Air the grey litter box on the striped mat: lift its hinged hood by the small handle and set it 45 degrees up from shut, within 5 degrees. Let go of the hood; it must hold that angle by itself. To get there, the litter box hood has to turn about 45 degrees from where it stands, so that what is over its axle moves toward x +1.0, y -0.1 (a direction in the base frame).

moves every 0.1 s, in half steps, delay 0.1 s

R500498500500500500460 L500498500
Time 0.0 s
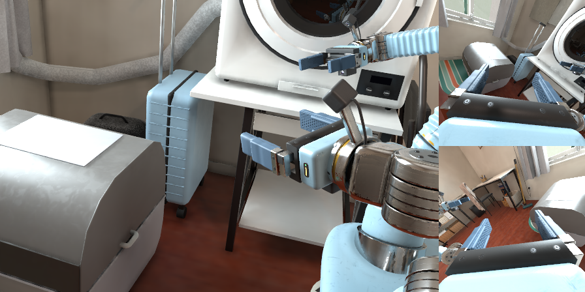C528 R564570502416516448453525584094e652540465 L525563386449516585583481553094e633557321

R494504497503500500460
R485516492507500498460
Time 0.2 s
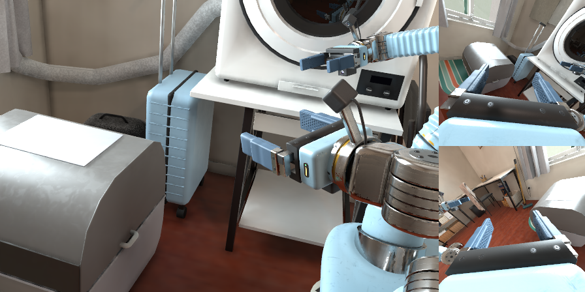C528 R564570502416516448453525585079e652540465 L525563386449516585583481553094e633557321

R467536483515500495460
R446558476525502493469
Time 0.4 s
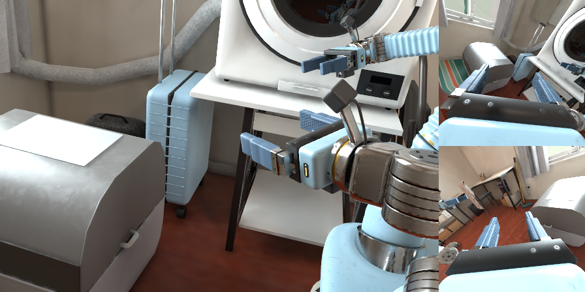C528 R562573501416518449453523585050e651540466 L525563386449516585583481553094e633557321

R433574470533502490500
R427582467536502489500
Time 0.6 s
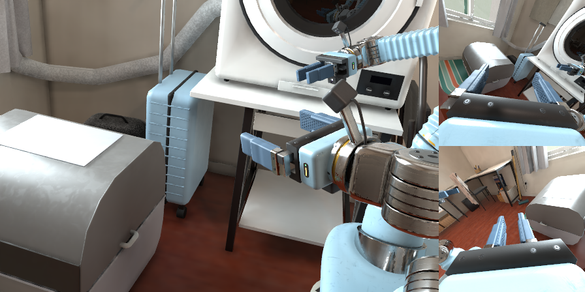C528 R556579498416525451454516587026e651540466 L525563386449516585582481553094e633557321

R425586467538500488500
R425586467538500488500
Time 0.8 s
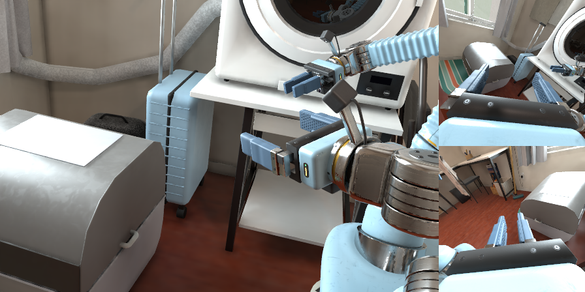C528 R549588495417534455454507589026e649539467 L525563386449516585582481553094e633557321

R425586467538500488500
R426584469536498489500
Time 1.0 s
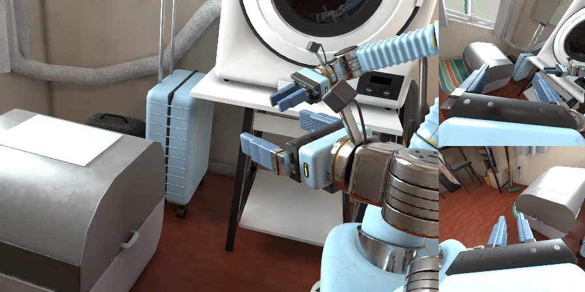C528 R541596492419542459454498589026e647539470 L525563386449516585582481553094e633557321

R426586469536496489500
R426586469536496489500
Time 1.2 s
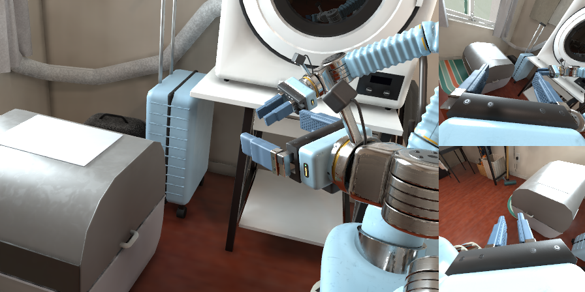C528 R534605489421550464452489587026e643538475 L525563386449516585582481553094e633557321

R428586470536494489500
R426586472535494491500
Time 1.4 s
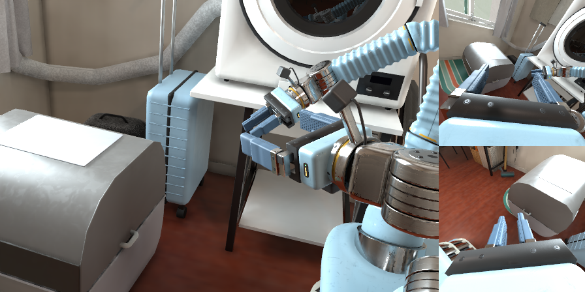C528 R525616485425559470450479584026e633538485 L525563386449516585582481553094e633557321

R425586473535492491500
R425586473535492491500
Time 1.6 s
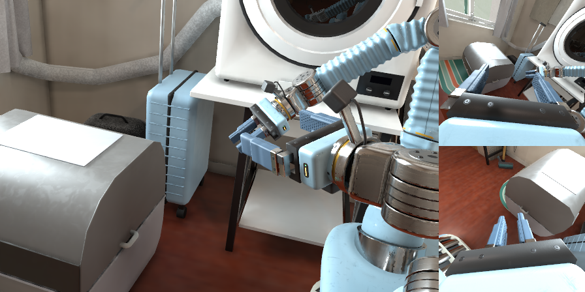C528 R519622483427563473447473581026e629539488 L525563386449516585582481553094e633557321

R425586476536490492500e385542580
R427584477535490494500e381556582
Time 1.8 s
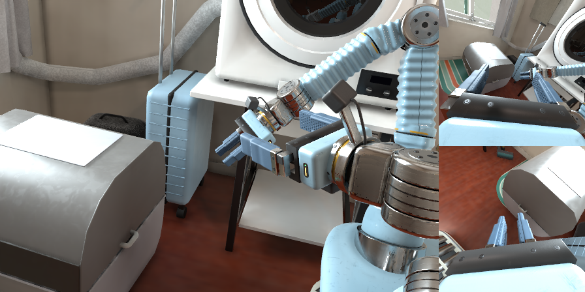C528 R511631481430568479444465575026e618541496 L525563386449516584582481553094e633557321

R428586481534488495500e379568575
R425582484534488498500e378574555
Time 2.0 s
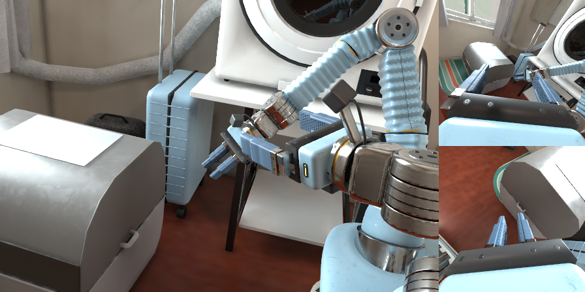C528 R504640478432572484440458568026e607546504 L525563386449516584582481553094e633557321

R426586487535488499500e377578538
R426588493536488502500e381582522
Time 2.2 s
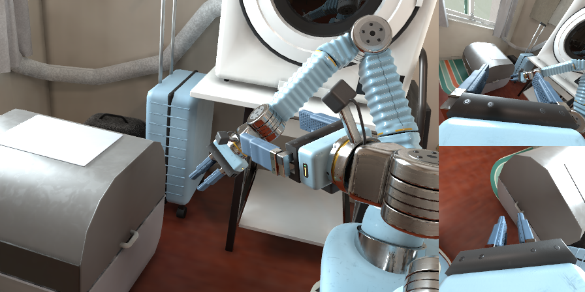C528 R497649477433574489437452560026e595553510 L525563386449516584582481553094e633557321

R428590497536488505500e389586513
R428592505539488508500
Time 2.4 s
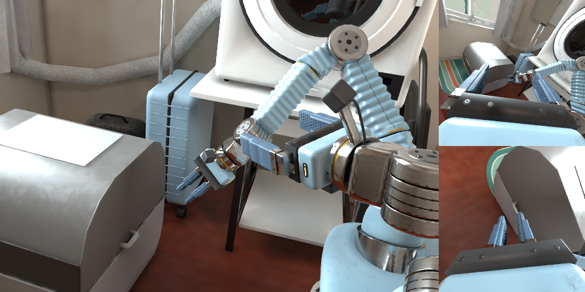C528 R490657476433575495434445551026e583561513 L525563386449516584582481553094e633556321

R434592514539490511500
R437594522539492511500
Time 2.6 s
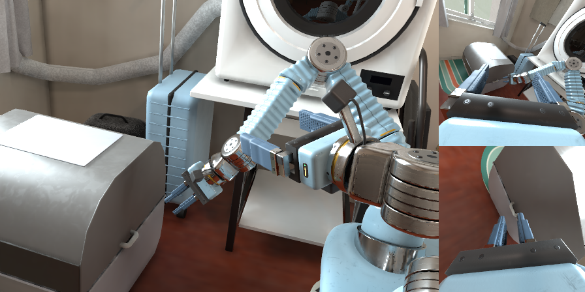C528 R483667477432573502434437541026e573569513 L525563386449516584582481553094e633557321

R439596529536496511500
R441594533530500511500
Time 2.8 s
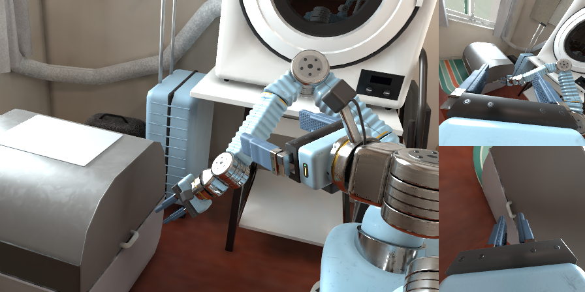C528 R477676479430570509435431531026e564579513 L525563386449516584582481553094e633557321

R447590533525502509500
R455580529519502506500
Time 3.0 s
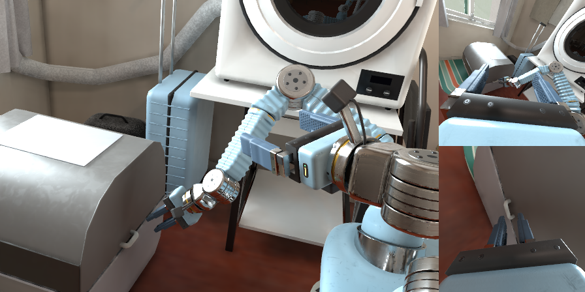C528 R470688483427566517438425523026e555593510 L525563386449517584582481553094e633557321

R466562523513502504500
R477542517507502501500
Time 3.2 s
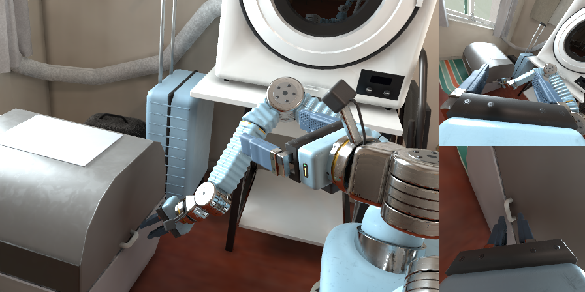C528 R467694485427565520438424520026e553596510 L525563386449516585582481553094e633557321

R486522509
hold
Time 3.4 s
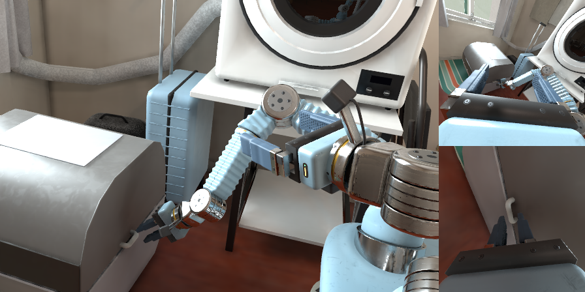C528 R464698486427564522438424519026e550602508 L525563386449516585582481553094e633557321

hold
hold
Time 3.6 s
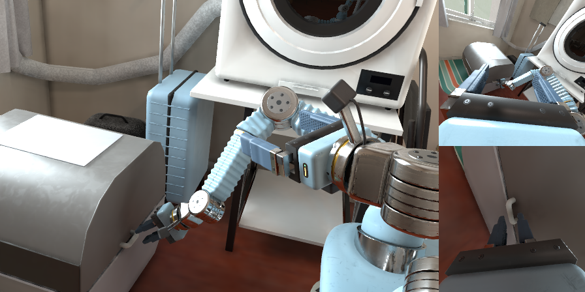C528 R464698486427564522438423519026e550602508 L525563386449516585583481553094e633557321

hold
hold
R501496501
R501494501
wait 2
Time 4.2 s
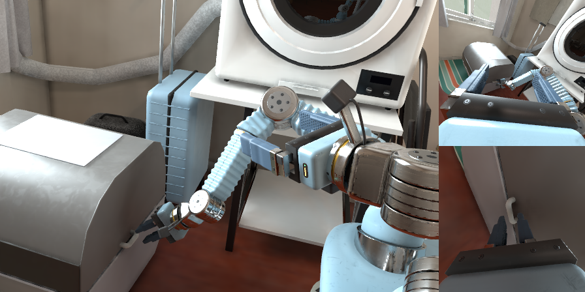C528 R464698487427564522438423519026e550602508 L525563386449516585583481553094e633557321

hold
R496506502501500501500
R489516503502500504500
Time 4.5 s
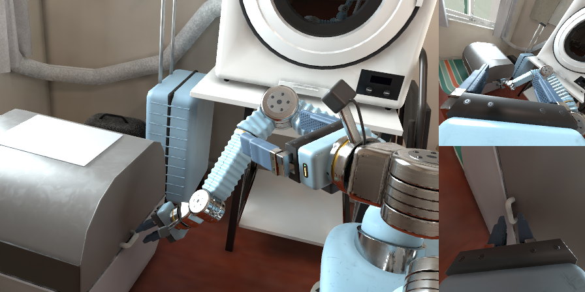C528 R464698487427564522438423519026e550602508 L525563386449516585583481553094e633557321

R481528507502500507500
R472532510502500510500
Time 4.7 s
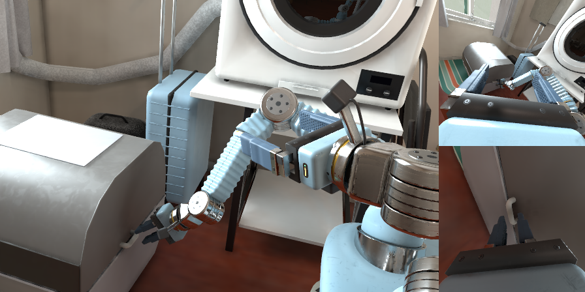C528 R463700487426563523440422518026e549606508 L525563386449516585583481553094e633557321

R471528512503500511500
R474520509503500508500
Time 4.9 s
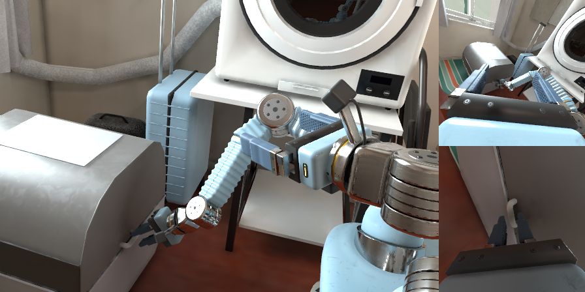C528 R461703488424561523441421518026e548608508 L525563386449516585582481553094e633557321

R481510507502500507500
R487506502
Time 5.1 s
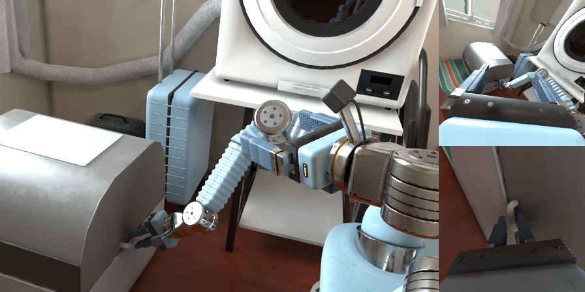C528 R458706489423559524444419517026e547612507 L525563386449516585582481553094e633557321

hold
hold
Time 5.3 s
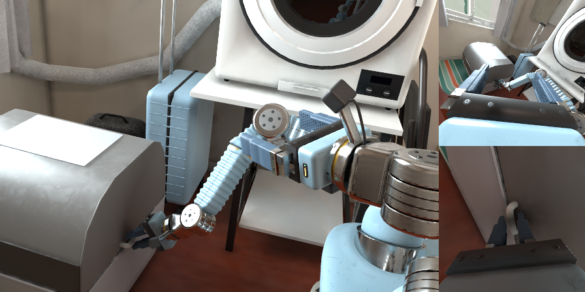C528 R456707489422557524445418517026e547614507 L525563386449516585582481553094e633557321

hold
R501498501500500500474
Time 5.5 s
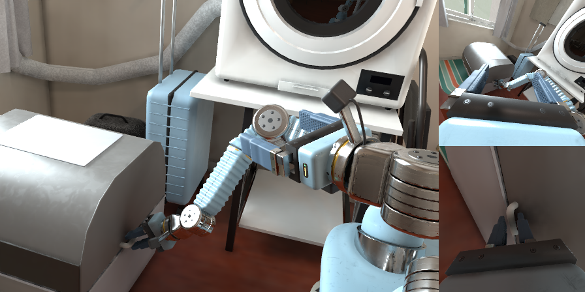C528 R456707489422557524445418517026e547615507 L525563386449516585583481553094e633557321

hold
hold
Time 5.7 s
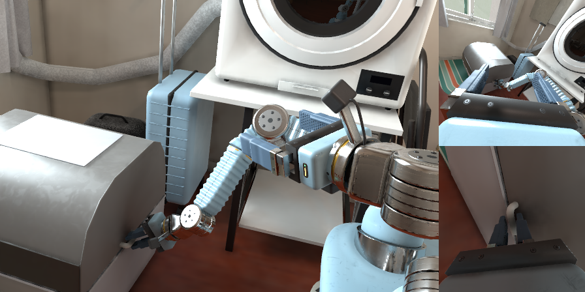C528 R456707489422557524445418517015e547615507 L525563386449516585583481553094e633557321

R500498500
R500496500
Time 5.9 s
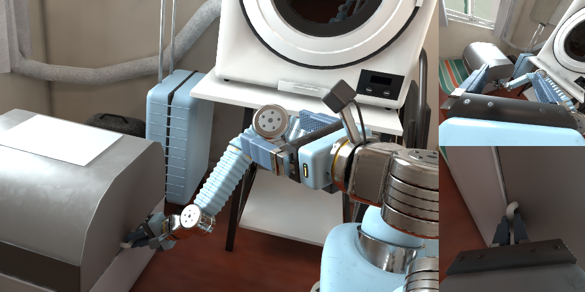C528 R456707489422557524445418516014e547615507 L525563386449516585583481553094e633557321

R500486500
R500472500
R497444500499500501500e509464508
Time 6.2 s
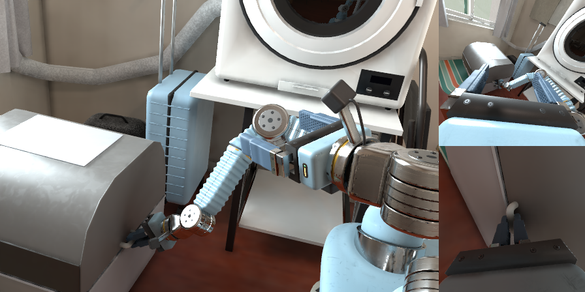C528 R456707489422557524445418516014e547614507 L525563386449516585582481553094e633557321

R493416502500500506500e513448509
R489394503e517434508
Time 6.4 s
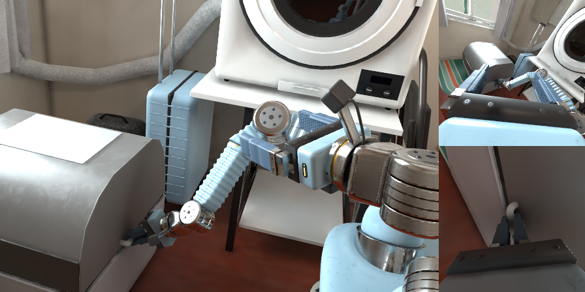C528 R456703489422558524444419516014e547611507 L525563386449516585583481553094e633557321

R483380504500502508500
R478376507
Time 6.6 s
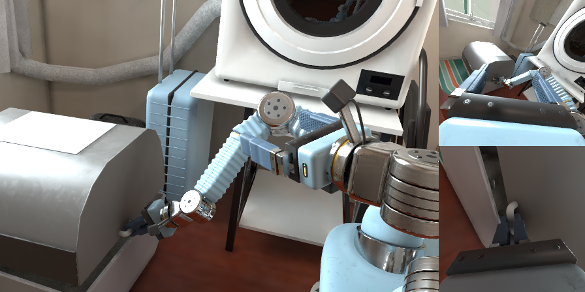C528 R455694490422558524444418515014e549604508 L525563386449516585583481553094e633557321

R472378507500502508500
R467380510
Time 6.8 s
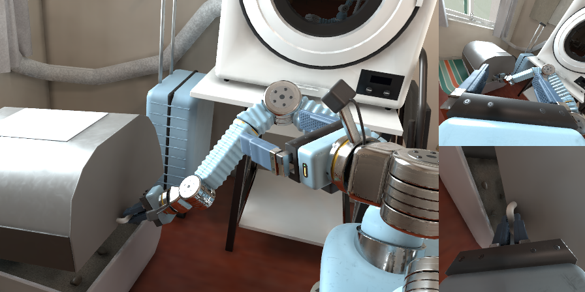C528 R454683490421557524445418515014e551596507 L525563386449516585583481553094e633557321

R461382511502502507500
R455380514502502507500
